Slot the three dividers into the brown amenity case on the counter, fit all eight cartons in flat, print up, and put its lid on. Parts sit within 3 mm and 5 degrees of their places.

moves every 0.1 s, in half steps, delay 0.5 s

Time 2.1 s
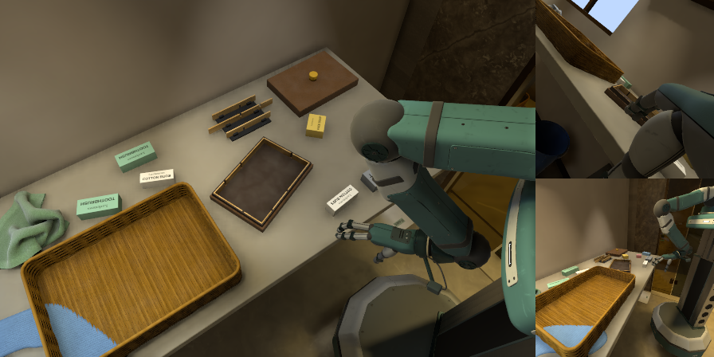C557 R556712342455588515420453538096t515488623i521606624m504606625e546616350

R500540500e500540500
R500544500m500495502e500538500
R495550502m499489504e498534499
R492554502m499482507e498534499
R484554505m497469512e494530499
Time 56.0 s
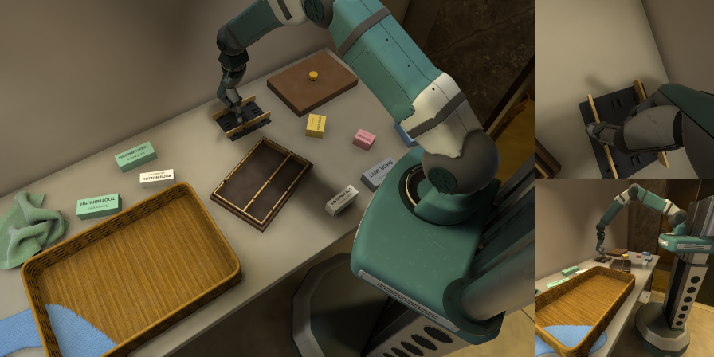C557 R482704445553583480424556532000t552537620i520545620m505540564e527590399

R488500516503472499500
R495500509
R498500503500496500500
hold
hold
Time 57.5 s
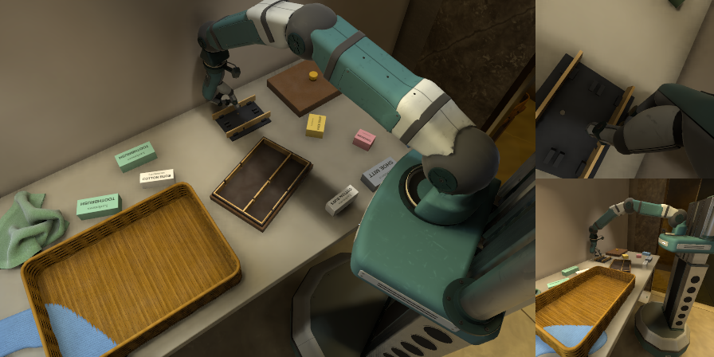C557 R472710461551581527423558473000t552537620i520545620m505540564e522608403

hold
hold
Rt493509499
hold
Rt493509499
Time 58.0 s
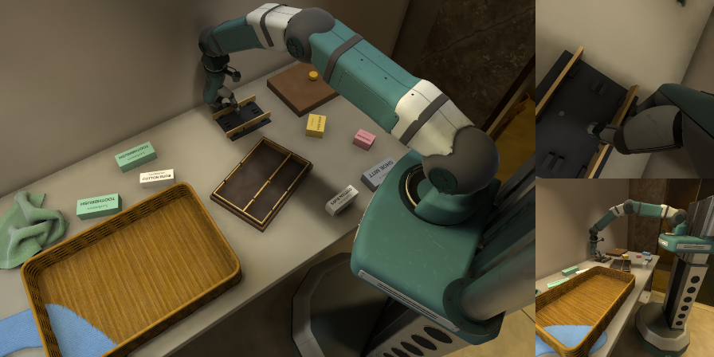C557 R472713461551581527423558473000t552537620i520545620m505540564e521610403

Rt494506499
Rt494505499
Rt494504499
Rt494502500
Rt494501500
Rt494501500
Rt494501500
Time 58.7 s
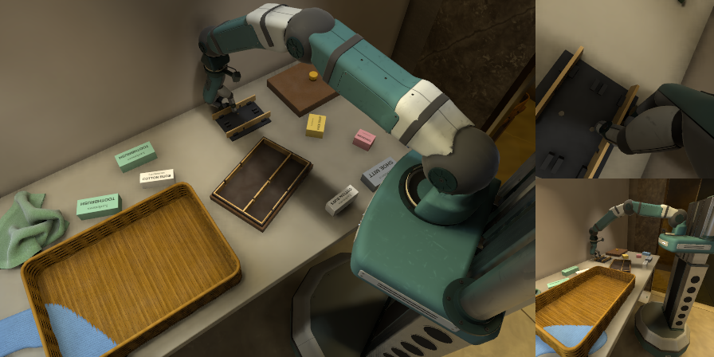C557 R472713461551581527423558473000t544547620i520545620m505540564e521610403

hold
hold
R503476490500506500500t495502500
R508454477500514500500
R521446450497530501500
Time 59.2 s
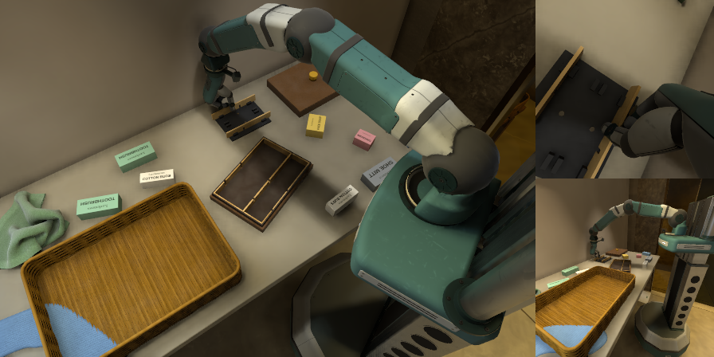C557 R472713461551581527423558473000t537549619i520545620m505540564e521610403

R531458424496544500500
R537474409496554500500
R540486403496556500500
R543492403494558499500
R544496401494558499500
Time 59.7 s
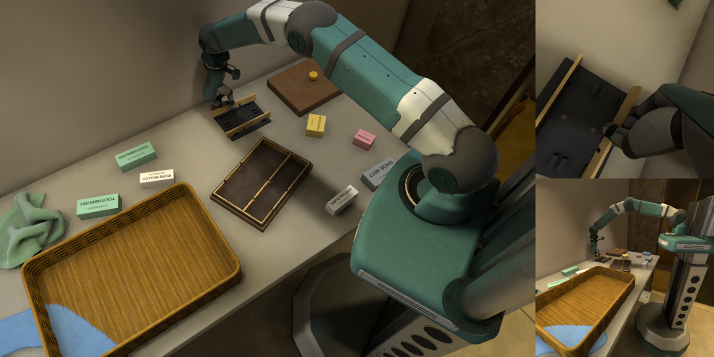C557 R473708459552582525421557476000t536550619i520546620m505540564e522604402

R543500398496556500500
R545502399496556500500
R545502399495554497500
R542502400495552497500
R538502411497546498500
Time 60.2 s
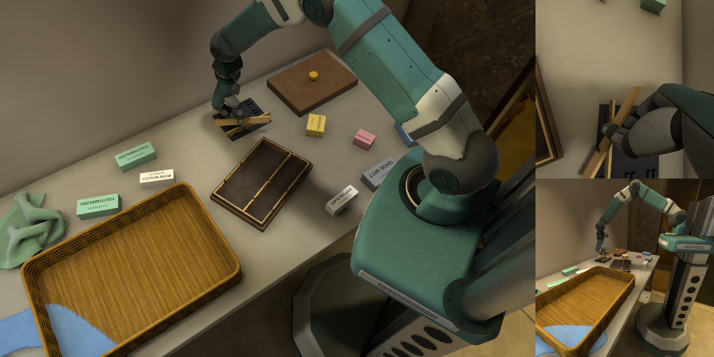C557 R483702435556583496418556511000t536550619i520546620m505540564e527583393

R533504425498538499500
R521514450498526499500
R511522472498514499500
R504518489
hold
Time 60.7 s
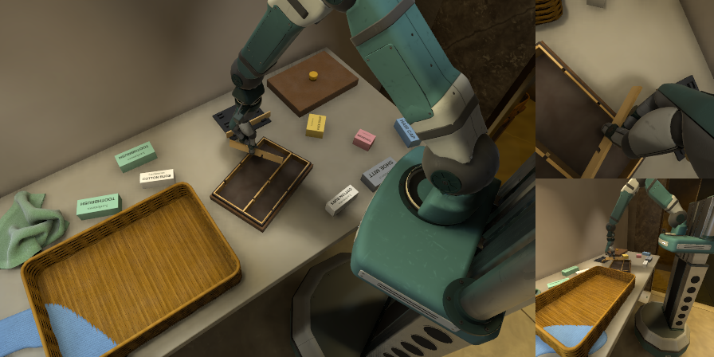C557 R494702408548582467433558547000t536550619i520546620m505540564e531570384

hold
hold
R499500502498500499500
R502500501497498496500
R502502501496496495500
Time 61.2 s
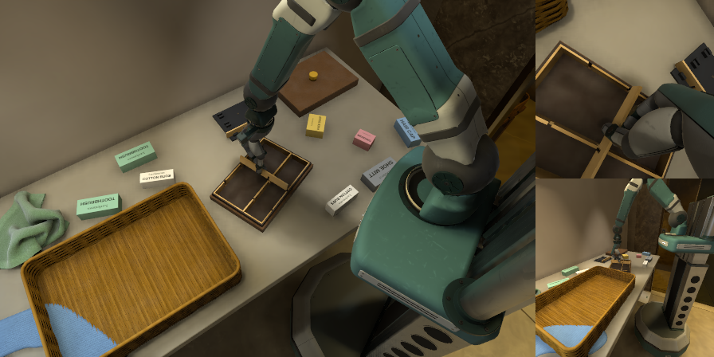C557 R499705396540581457445559559000t536550619i520546620m505540564e531568380

R502502501496496495500
hold
R500502500
R500504500
R500506500
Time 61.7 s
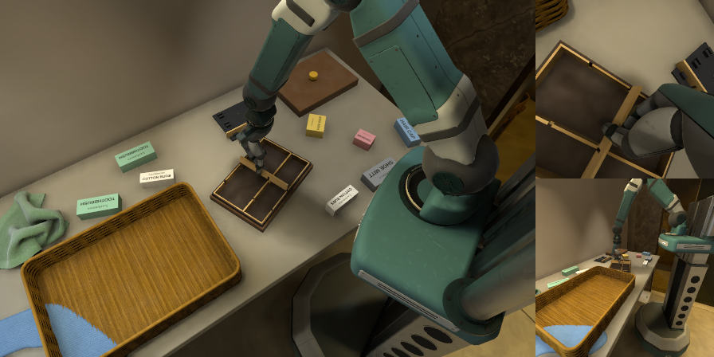C557 R499705396541580456445560558000t536550619i520546620m505540564e530568380

hold
R501502503
R501502503
R499504502
hold
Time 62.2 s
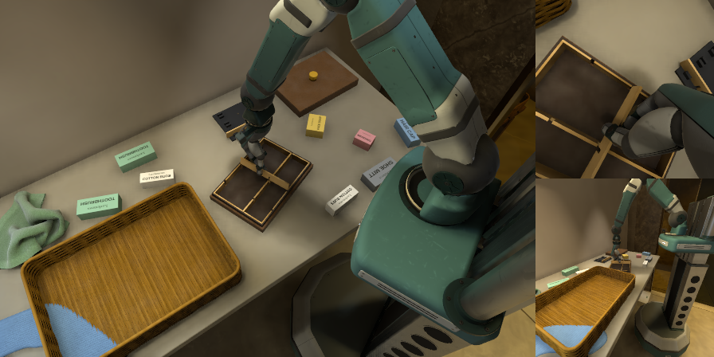C557 R500706396544578456445562556000t536550619i520546620m505540564e529569381

R498502499
R500504500
hold
R501504503
R500504500
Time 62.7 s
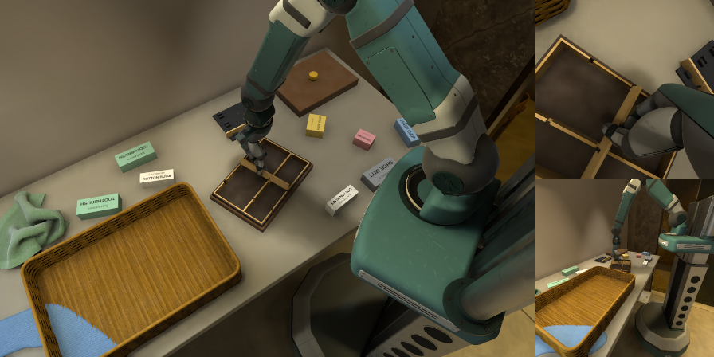C557 R500707396544578456445562556000t536550619i520546620m505540564e529570381

R501506498
R501508498
R500512500
R500512500
R500498500
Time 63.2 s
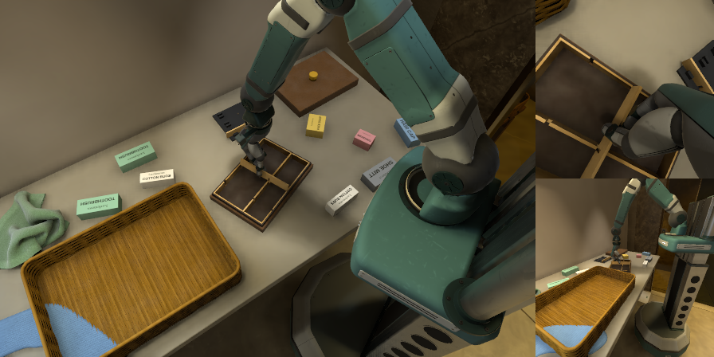C557 R500708396544578456445562556000t537550619i520546620m505540564e529571382

R502494501
hold
hold
hold
hold
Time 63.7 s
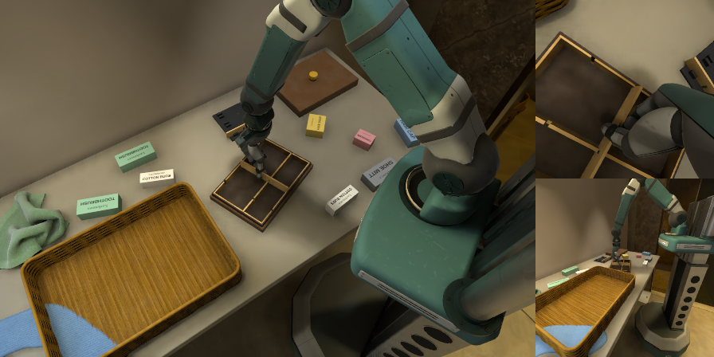C557 R499710396544579456445562556000t537549619i520545620m505540564e527572382

Rt503491503
hold
Rt503491503
Rt503491502
hold
Rt501496501
hold
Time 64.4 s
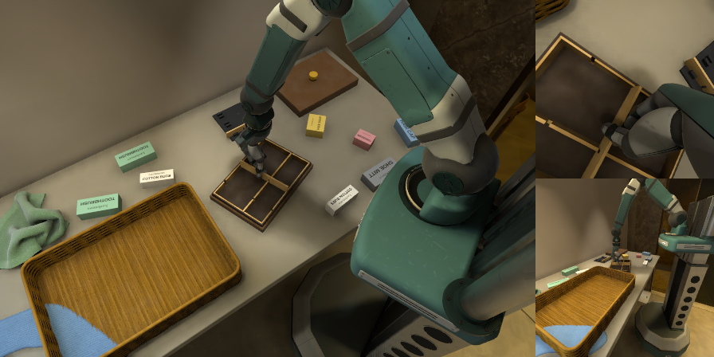C557 R499709396544578456445562556000t537549619i520546620m505540564e528571382

Rt501500500
Rt501501500
hold
hold
R501498503t508500498
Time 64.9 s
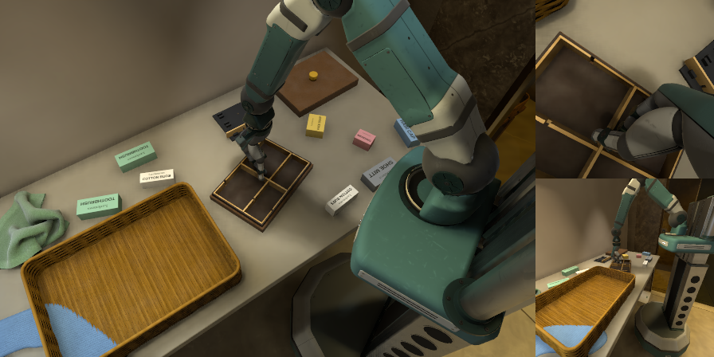C557 R500709396544578456445562556000t542537623i520545620m505540564e528571382

R503492506500502500500
R502474508500506500500t508500498
R501458514500518500500t504500499
R500466537500548500500
R499486559502576501500
R499500571502592501500
R499504568500594500500
R496504564500592500500
R492504564502590501500
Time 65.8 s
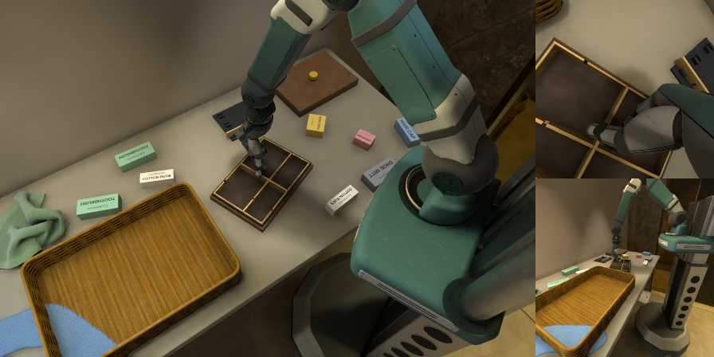C557 R500704397541579454449562559000t551537621i520545620m505540564e531568381

R490502563502588501500
R488502562502588501500
R487502559502584501500
R486504558502580501500
R485504551500572500500
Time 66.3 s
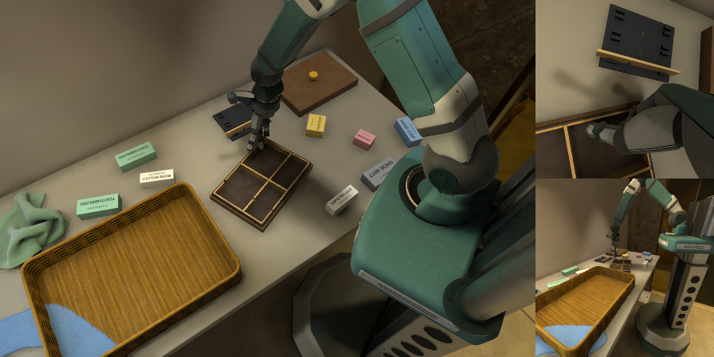C557 R498703413498579439505561579000t552537621i520545620m505540564e535570389

R485502542500560500500
R487502532502544501500
R491500520502528501500
R497500510500514500500
R500500504
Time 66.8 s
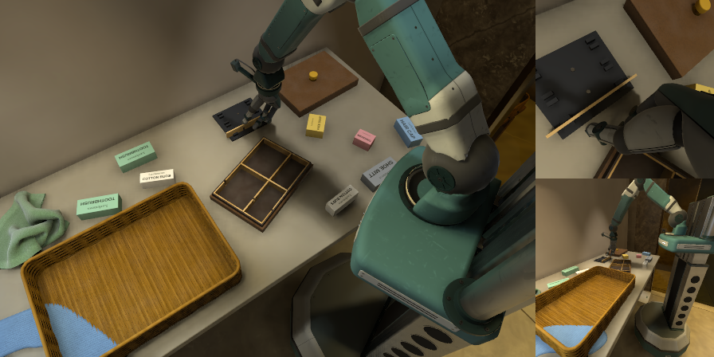C557 R493704430456580459559560554000t552537621i520545620m505540564e536573394

hold
hold
R500510500
R503522499
R502530501
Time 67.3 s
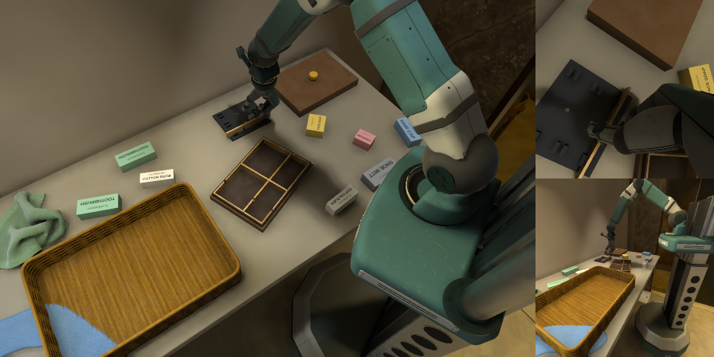C557 R490704438444580477574560530000t552537621i520545620m505540564e535576396

R502530501
R500526500
R500520500
R500514500
R500508500
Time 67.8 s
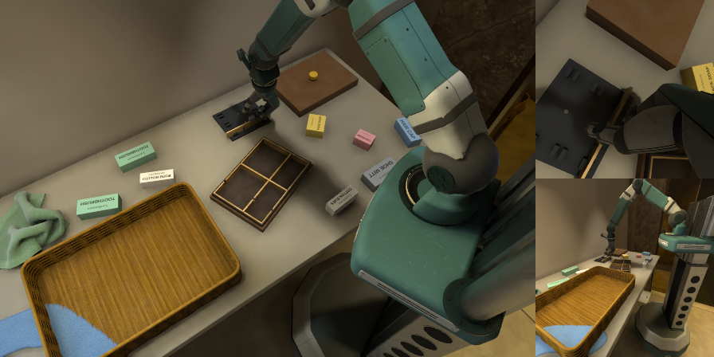C557 R490707438444580477574560530000t552537621i520545620m505540564e535578397

R500504500
hold
hold
hold
Rt493509499
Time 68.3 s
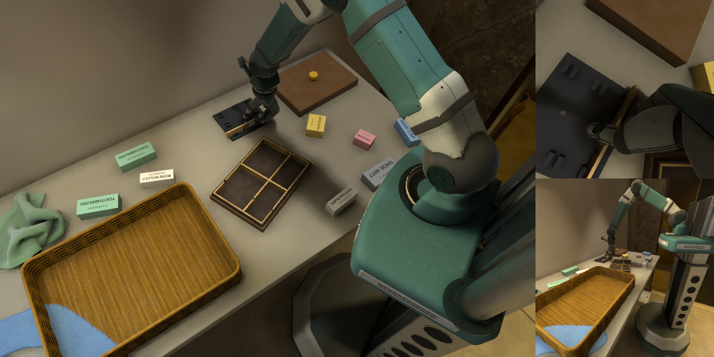C557 R490713439445580477574560530000t552537621i520545620m505540564e533582399

hold
Rt493509499
Rt494506499
Rt494505499
Rt494504499
Rt494502499
Rt494502500
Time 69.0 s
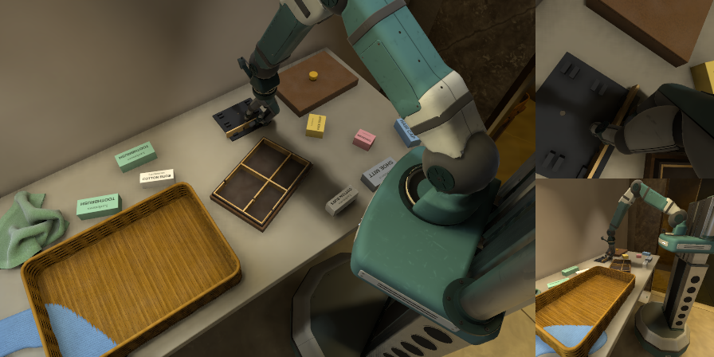C557 R490713439444580477574560530000t547543620i520545620m505540564e533582399

Rt494502500
hold
Rt494502500
hold
R501496498
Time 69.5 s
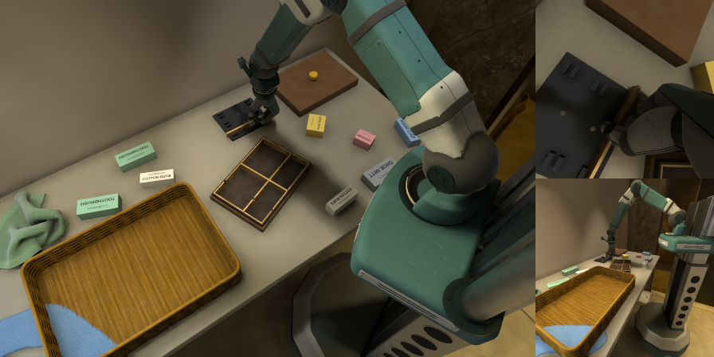C557 R490713439444580477574560530000t539550619i520545620m505540564e533582399

R500478491500492500500
R502458480500482500500
R503454454500458500500
R501462432500436500500
R501474420500424500500
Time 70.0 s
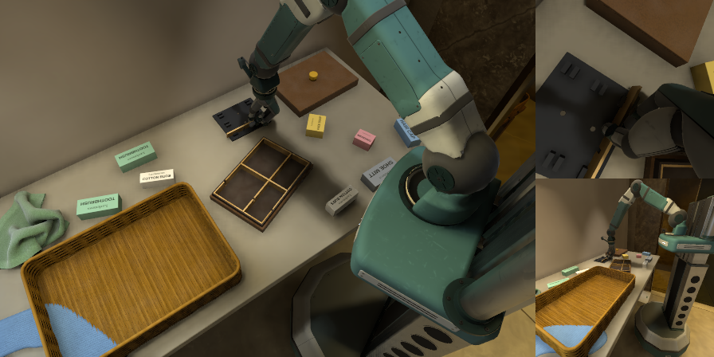C557 R490713439444580477574560530000t536550619i520546620m505540564e533582399

R499480417500418500500
R498490414500416500500
R496496413500414500500
R493500414498412499500
R490500412498408499500
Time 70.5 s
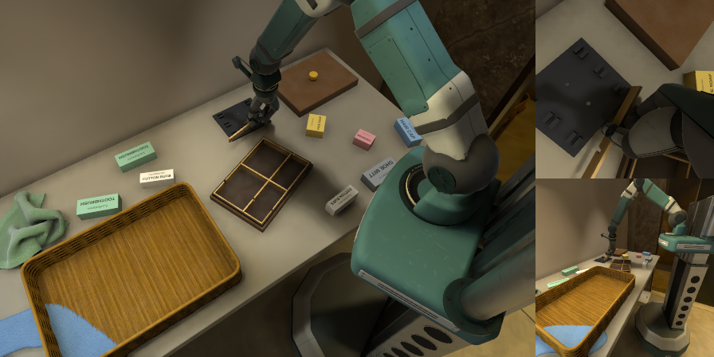C557 R491705429453580463562560550000t536550619i520546620m505540564e535574393

R486500410500408500500
R486500410500408500500
R489500418500416500500
R489502430500428500500
R491512454500452500500
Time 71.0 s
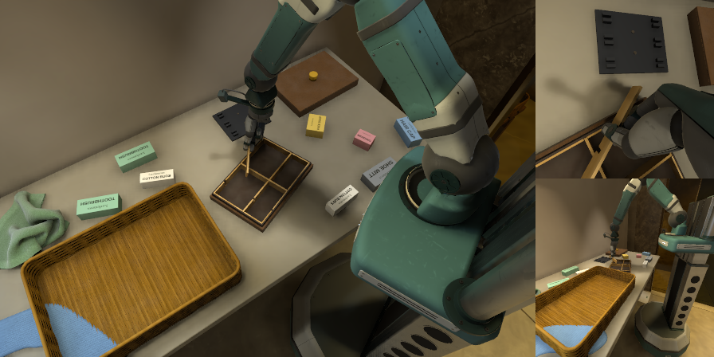C557 R491702406491580441511560579000t536550619i520546620m505540564e533568384

R496522475500474500500
R499518490500490500500
hold
hold
hold
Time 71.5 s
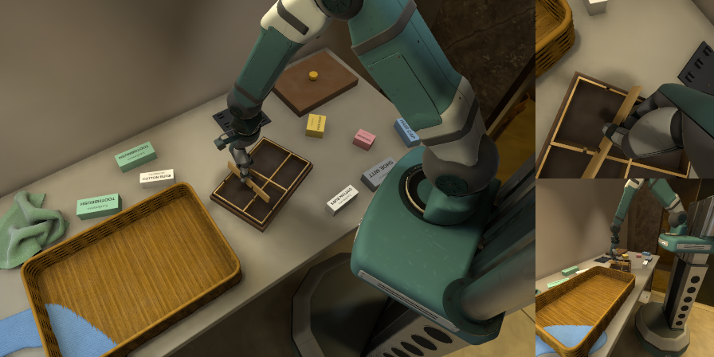C557 R490702385535580452452560564000t536550619i520546620m505540564e527567373

hold
R500502500499498502500
R500502500501498503500
R500504500501498503500
R500506500
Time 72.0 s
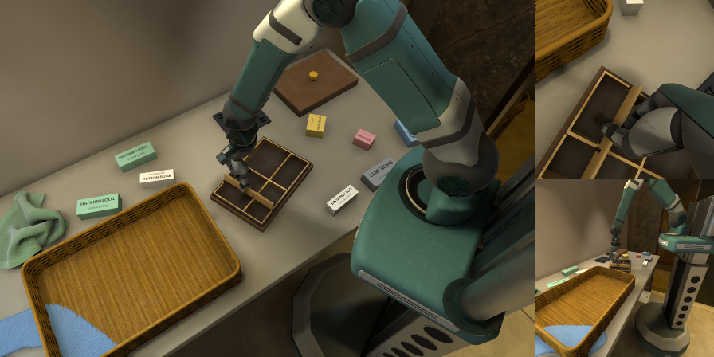C557 R490705381541580456445560558000t536550619i520546620m505540564e525568372

R500506500
R500504500
R502502501
R502502501
R502502501
R501502498
